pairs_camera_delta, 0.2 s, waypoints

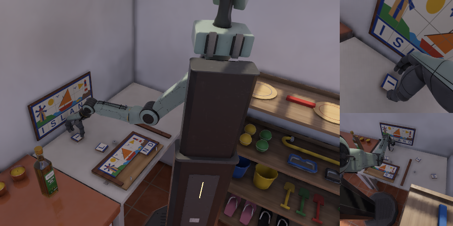R -552 113 1629, -8 81 59, -86 -36 37, 67, tips 20 13 149, 31 99 150, 8 99 150, -14 48 79. Base. Camera 1145, 8 -80 -59

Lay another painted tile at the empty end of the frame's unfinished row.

position x=+0 y=+9 z=+8 rotation rx=+0.3 ry=+0.3 rz=-0.3 grip=+1 thumb thumb_x=+0 thumb_y=+0 thumb_z=+0 index index_x=+0 index_y=+0 index_z=+0 middle middle_x=+0 middle_y=+0 middle_z=+0 ring ring_x=+0 ring_y=+0 ring_z=+0 | base forward=+0 left=+0 turn_left=+0.0
